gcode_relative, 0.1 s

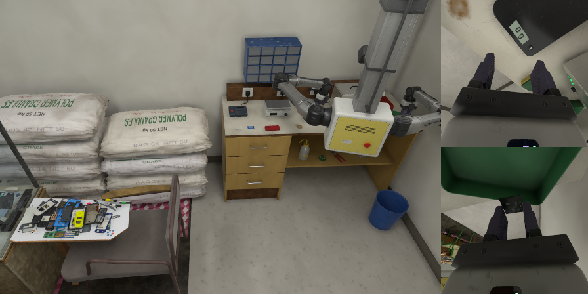R 533 -450 911, -18 -3 -98, 19 -98 -1, 30. L 441 172 957, 6 6 -100, 83 -56 1, 64. Base. Camera -1530 445 2156, 73 18 -66, 23 -97 0

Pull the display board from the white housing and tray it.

T1 G91 G1 X7.7 Y1.9 Z-12.2 A-0.4 B1.1 C0.0 S27.0
